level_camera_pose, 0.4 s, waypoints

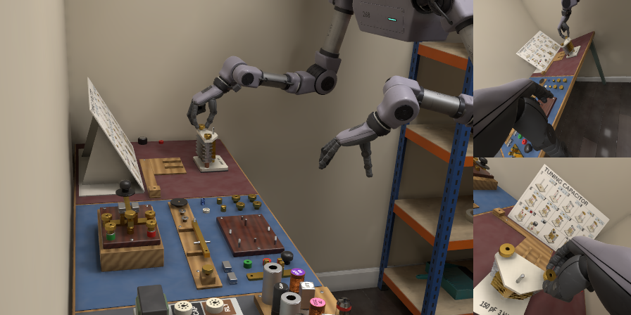R -90 586 1923, -4 100 -2, -97 -5 -24, 18, tips 15 31 124, 22 65 125, 5 64 125, -12 42 56, -27 39 52. L 314 532 1422, -5 100 2, 91 5 -41, 96, tips 15 12 123, 26 -105 124, 5 -106 125, -16 -106 122, -40 -102 103. Base. Camera 721, 2 34 94, 100 -5 0
R478647731496600498403495476018t500500500i500500500m500500500r500500500l500500500 L578633606495600502591505459096t500500500i500500500m500500500r500500500l500500500 B500500500

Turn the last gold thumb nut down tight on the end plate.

R478647731496600503414495550003t502511497i499491497m500495498r500501500l500501499
